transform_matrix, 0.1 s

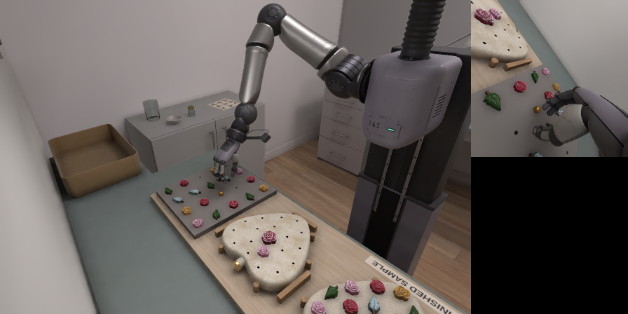R 427 -287 85, 1 0 -100, 99 12 1, 28, tips 12 19 104, 20 60 105, 5 60 105, -9 34 56. Base. Camera 808 309 569, -49 -71 -51, -81 59 -5
matrix: -0.122 0.993 0.008 0.427 0.993 0.122 0.003 -0.287 0.002 0.008 -1.000 0.085; gripper: 0.028; thumb: 0.012 0.019 0.104; index: 0.020 0.060 0.105; middle: 0.005 0.060 0.105; ring: -0.009 0.034 0.056
base: 0.000 0.000 0.000

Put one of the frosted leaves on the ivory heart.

matrix: -0.221 0.975 -0.002 0.408 0.975 0.221 0.005 -0.331 0.005 -0.001 -1.000 0.073
